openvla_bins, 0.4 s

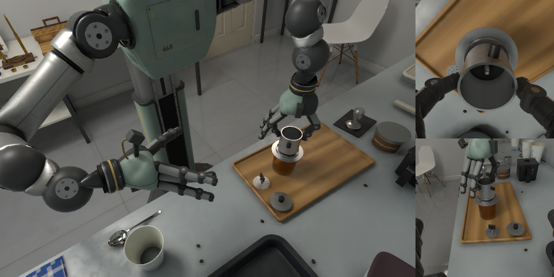R -36 30 535, 86 -24 45, 50 60 -63, 126, tips 0 -76 145, 23 103 129, 0 74 147, -23 103 129. L 233 -14 711, 5 71 70, 96 15 -22, 52, tips 0 38 145, 23 -78 145, 0 -31 146, -23 -77 145. Base. Camera 661, -5 -71 -71

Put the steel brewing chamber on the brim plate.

128 128 128 128 128 128 255 128 128 128 128 128 128 128 128 128 128 128 128 128 132 132 128 128 128 74 128 128 128 128 128 128 128 128 128 128 128 128 128 128 128
